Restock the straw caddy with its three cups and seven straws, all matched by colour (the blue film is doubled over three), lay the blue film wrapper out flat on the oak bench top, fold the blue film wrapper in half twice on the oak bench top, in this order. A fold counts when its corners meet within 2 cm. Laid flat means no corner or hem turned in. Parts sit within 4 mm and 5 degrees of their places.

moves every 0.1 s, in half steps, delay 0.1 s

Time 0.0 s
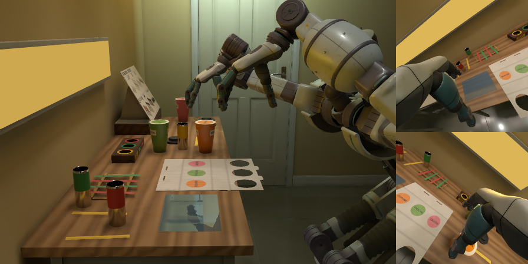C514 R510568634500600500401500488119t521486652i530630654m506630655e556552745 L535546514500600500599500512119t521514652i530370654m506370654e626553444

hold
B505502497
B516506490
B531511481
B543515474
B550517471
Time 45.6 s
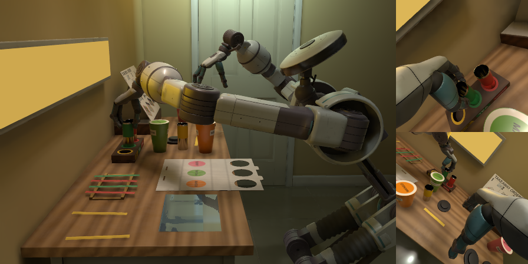C514 R521561727500600500401500483119t521486652i530630654m506630655e628574774 L426587655500600498595499470042t521474653i534411654m509412655e502549545

R538500533 L581446518501542498500t500506500i500493500m500493500e507484462
R515500514 L595474522501550498500t500509500i500491500m500490500e503500457
L601492523501554498500t500510500i500490500m500490500e500512462
R497500501 L606498526502554497500t500507500i500494500e499520468
L606500526502554497500e497528475
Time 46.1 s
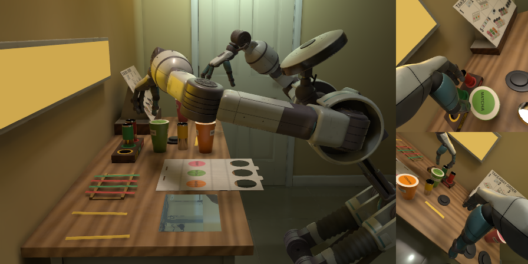C514 R526561731500600500401500483119t521486652i530630654m506630655e634575774 L451579660499600499573500432064t521484653i534399654m509400655e503549535

L608500528502554497500e496528483
L607504525500554496500e495530492
L606510524500552496500e495530497
L594518523502548497500e494530501
L560528517502532497500e494534501
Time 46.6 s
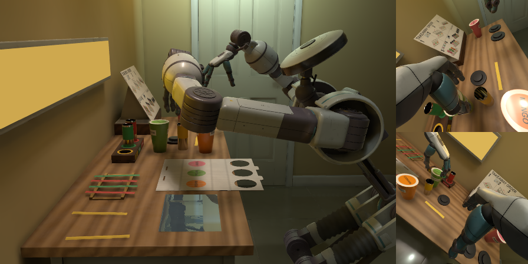C514 R526561731500600500401500483119t521486652i530630654m506630655e634575774 L479581666499600500533500406066t521485653i534399654m509399655e502556532

L528534508499518497500
L509526501
hold
L500500500501500498500
hold
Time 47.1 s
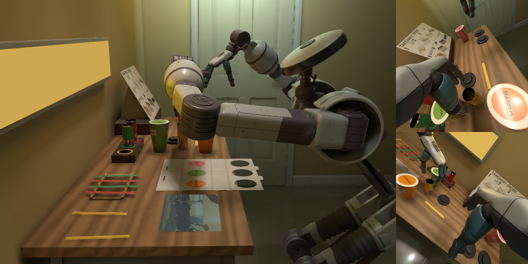C514 R526561731500600500401500483119t521486652i530630654m506630655e634575774 L483585667500600500526500403066t521485653i534399654m509399655e501560532

hold
hold
L500510500
L502522501t500497500i500502500m500502500
L503540499t500495500i500501500m500501500
L503554499t500491500i500503500m500503499
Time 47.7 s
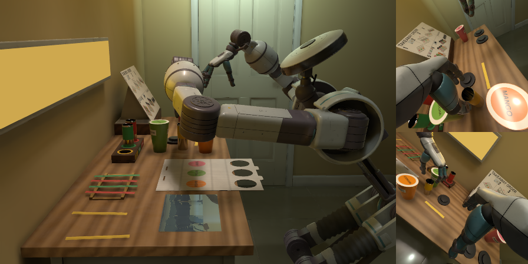C514 R526561732500600500401500483119t521486652i530630654m506630655e634575774 L483588667500600500526500403064t521484653i534400654m509400655e501563532

L500560500t500497500m500503500e499526490
L502558501t500498500i500505500m500505500
L502544501t500499500i500501500m500501500
L500530500t501491499i500504500m500503499
L500514500t500499500i500502500m500502500
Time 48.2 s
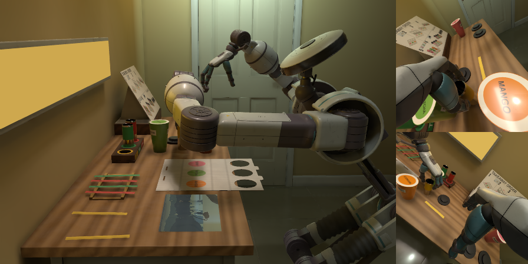C514 R526561732500600500401500483119t521486652i530630654m506630655e634575774 L483602667500600500526500403054t521478653i534404654m509404654e501570530

Lt500497500i500503500m500504500
Lt499504500i500501500m500501500
hold
Lt500503500m500499500
hold
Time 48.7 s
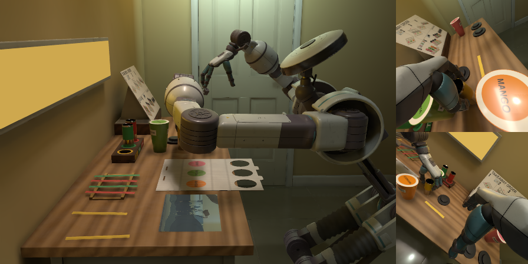C514 R526561731500600500401500483119t521486652i530630654m506630655e634575774 L483603667500600500526500403051t521478653i534406654m509406654e501570530

Lt500497500i500503500m500503500
Lt500495500i500505500m500504500
Lm500504500
Lt500496500i500505500m500504500
Lt500497500i500505500m500504500
Lt500502500i500505500m500504500
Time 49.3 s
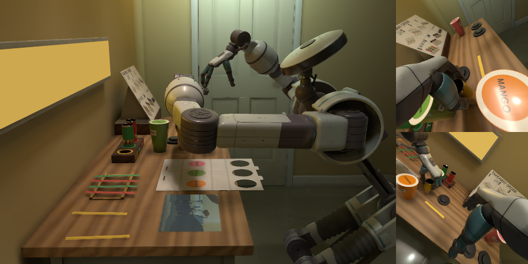C514 R526561732500600500401500483119t521486652i530630654m506630655e634575774 L483603667500600500526500403041t521473653i534412655m509411654e501570530

Lt500497500i500501500m500501500
Lt501489498i499503499m500502499
Lt502481496i499505498m500505498
Li499507498m500506498
Lt501483497i499509498m500509498
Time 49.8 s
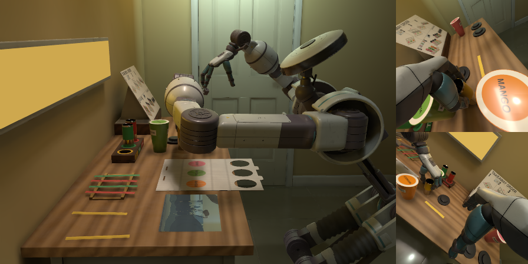C514 R526561731500600500401500483119t521486652i530630654m506630655e634575774 L483603667500600500526500403038t522471653i534413654m509412654e501570530

Lt501484497i499510498
hold
hold
L498482499
L498460499
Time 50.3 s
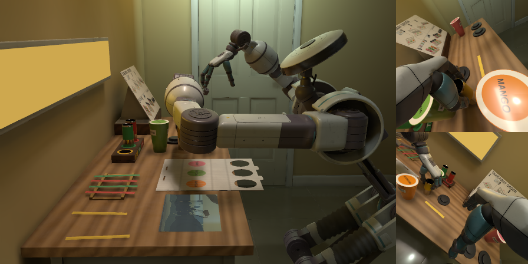C514 R526561732500600500401500483119t521486652i530630654m506630655e634575774 L483602667500600500526500403038t521471653i534413654m509413654e501570530

L495426497500498500500
L490398494500494500500e504442509
L483380489500490500500e507426507
L476378485500486500500e510424506
L454392471500476500500e513430499
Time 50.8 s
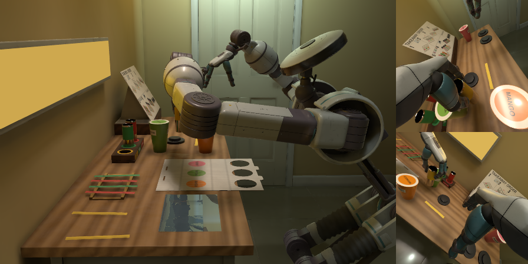C514 R526561732500600500401500483119t521486652i530630654m506630655e634575774 L479576665500600500532500405038t521471653i534413654m509413654e502555532

L431410456500466500500e516440486
L410438444500456500500e516450479
L398466436500448500500e515460476
L392486435499444502500
L392500432499444502500
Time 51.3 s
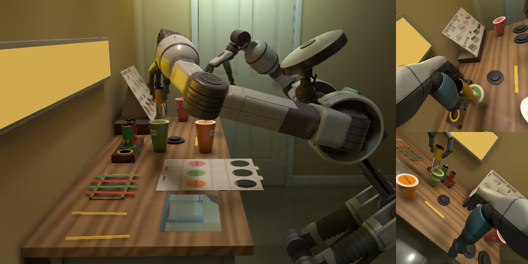C514 R526561731500600500401500483119t521486652i530630654m506630655e634575774 L456561650501600501568500427038t521471653i534413654m509413654e506542527

L392516435499446502500
L394530436498448503500e504498490
L407558442498454503500e499506494
L424582452499462502500e496528488
Re497504501 L444604465499472502500e490544489
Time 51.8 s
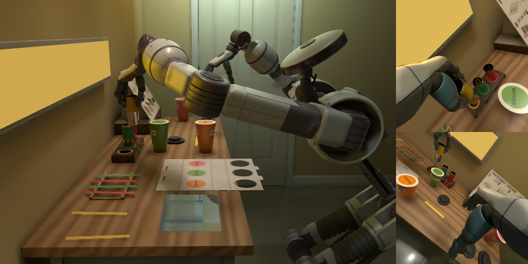C514 R526561732500600500401500483119t521486652i530630654m506630655e634575774 L430572635501600501593499463038t521471653i534414654m509413654e506544525

L461604476498480503500e493542489
L480588487499488502500e493536493
L492554497499494502500
L500524500
hold
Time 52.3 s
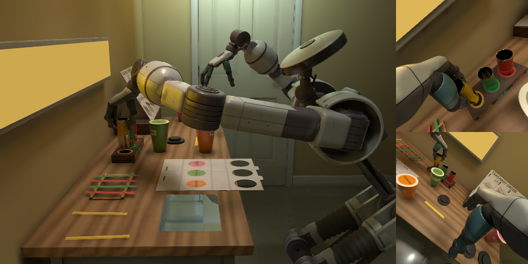C514 R526561731500600500401500483119t521486652i530630654m506630655e634575774 L424591632500600500596500474038t521471653i534414654m509413654e504552524

hold
L500502500
hold
hold
hold
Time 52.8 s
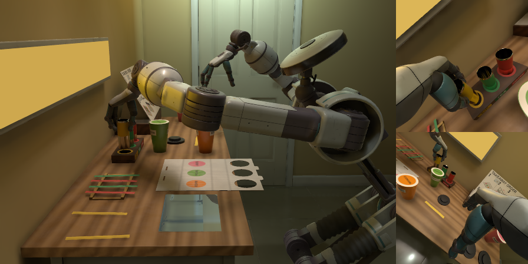C514 R526561732500600500401500483119t521486652i530630654m506630655e634575774 L424591632500600500596500473038t521471653i534414654m509413654e504552523

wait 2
L502502501
L501506506497500501500
L500508507
L500508507497500501500
L501510503497500501500
L502512501
